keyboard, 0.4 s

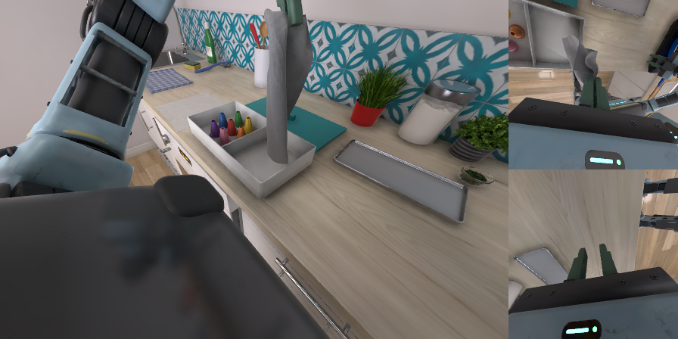R 329 207 28, -10 99 12, -76 0 -65, 24. L 55 21 329, 24 92 -30, 58 -38 -72, 3. Base. Head 49 46. Camera 1245, 0 72 70, 100 0 0

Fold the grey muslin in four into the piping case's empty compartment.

L> d12 f44 s14 x3
